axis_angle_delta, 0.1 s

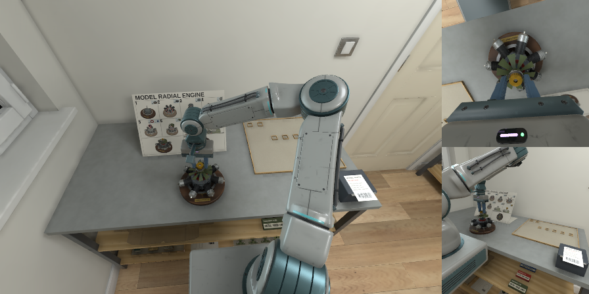R 473 184 148, 1 -1 -100, 13 99 -1, 37. Base. Head -5 48. Camera 2 143 767, 67 -6 -74, -9 -100 0

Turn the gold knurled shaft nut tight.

position: 0.0 0.0 0.0; rotation: -0.01 0.10 -0.99 0.3; gripper: 2.0
base: 0.0 0.0 0.0
